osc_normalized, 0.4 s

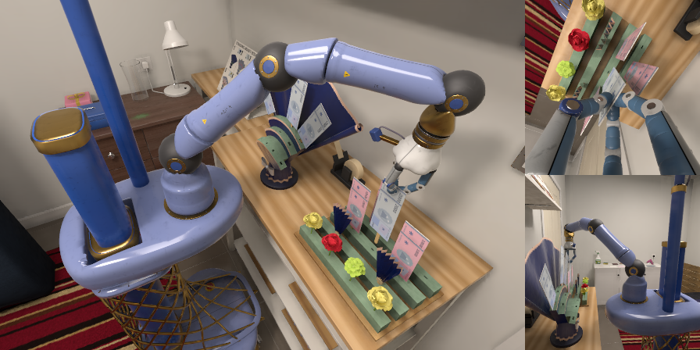R 486 -350 288, -1 17 -99, 100 0 -1, 0, tips 0 -8 146, 6 5 145, -6 5 145. Base. Camera -6 -645 754, 34 68 -65, 89 -46 -2

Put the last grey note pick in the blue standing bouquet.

[-0.175, 0.211, 0.417, -0.128, 0.006, 0.009, 1.00, 0.000, 0.000, 0.000, -0.010, 0.005, -0.002, 0.009, 0.005, -0.004, 0.000, 0.000, 0.000]
